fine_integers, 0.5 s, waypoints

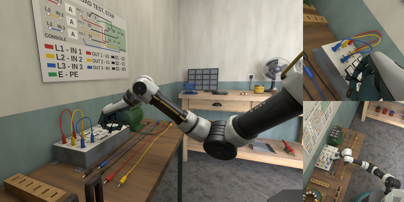R 593 -380 95, 20 -7 -98, 95 25 18, 0, tips 18 36 106, 19 56 108, 7 45 63, -10 43 56, -22 42 51. Base. Camera 291 123 306, 25 -95 -17, -97 -25 -2
59258,-38014,9490,18030,23204,1046,0,1782,3577,10615,1860,5560,10799,683,4489,6289,-996,4292,5576,-2184,4171,5080,0,0,0

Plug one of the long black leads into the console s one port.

65199,-43265,11395,13528,23081,-1007,0,1981,5456,9424,2260,3804,9550,684,4499,6293,-1031,4262,5571,-2123,4117,5104,-6,-1,0
